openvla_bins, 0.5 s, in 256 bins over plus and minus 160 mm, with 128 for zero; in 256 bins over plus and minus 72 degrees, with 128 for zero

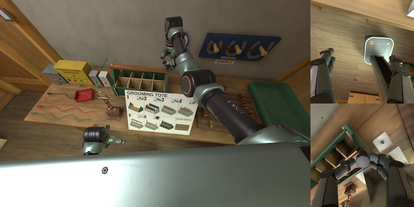R 86 -248 701, 1 50 87, 73 59 -34, 33, tips 0 -26 145, 12 25 147, -12 24 147. L -266 256 675, 0 50 87, 100 -5 3, 126, tips 0 75 145, 12 -74 147, -12 -74 147. Base. Camera 741, 0 -50 -87

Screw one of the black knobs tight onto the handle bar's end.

127 129 128 128 77 38 83 128 127 128 128 130 128 128 131 128 128 128 128 128 128 128 255 128 128 128 128 128 128 128 128 128 128 128 128
